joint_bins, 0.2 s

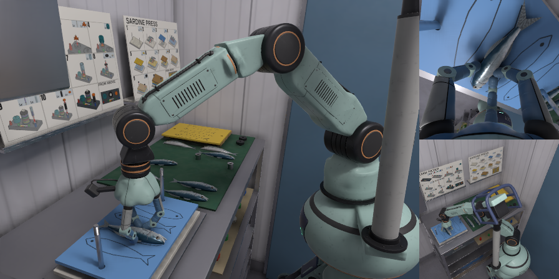R joints -42 40 76 -6 58 130, 432 403 963, 0 1 -100, 9 -100 -1, 20, tips 0 -26 146, 8 12 142, -6 13 141. Torso joints 280. Base. Camera 123 815 1381, 31 -88 -36, -94 -35 4

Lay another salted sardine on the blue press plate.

128 128 128 128 128 128 75 128 114 132 143 136 133 114 136 133 128 128 128 128
